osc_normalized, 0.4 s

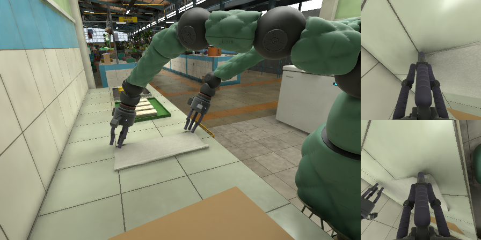R 561 353 826, -1 48 -88, 2 -88 -48, 28. L 555 681 826, -1 39 -92, 2 -92 -39, 28. Camera -190 662 1195, 88 -31 -37, -35 -94 -4

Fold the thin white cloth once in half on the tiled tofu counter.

[0.003, -0.041, 0.173, -0.003, 0.002, 0.000, 0.02, 0.003, -0.037, 0.174, -0.002, 0.002, 0.000, 0.01]
